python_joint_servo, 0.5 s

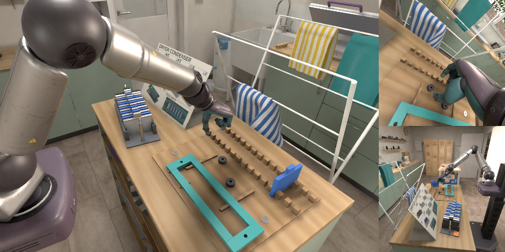R joints 31 40 48 100 -73 28 58, 618 54 158, 0 0 -100, 100 4 0, 29, tips 15 16 124, 15 77 125, 7 44 74, -10 40 66, -22 39 60. Torso joints 792. Base. Camera 257 -480 639, 35 72 -59, 90 -44 0
arm.servo_j([0.537, 0.690, 0.841, 1.742, -1.273, 0.493, 1.014])
arm.gripper.move(0.029)
arm.move_thumb(0.015, 0.016, 0.124)
arm.move_index(0.015, 0.077, 0.125)
arm.move_middle(0.007, 0.044, 0.074)
arm.move_ring(-0.010, 0.040, 0.066)
arm.move_little(-0.022, 0.039, 0.060)
torso.move(0.792)
base.move(0.000, 0.000, 0.000)

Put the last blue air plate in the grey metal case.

arm.servo_j([0.741, 0.966, 0.979, 1.400, -1.103, 0.595, 0.442])
arm.move_thumb(0.015, 0.017, 0.124)
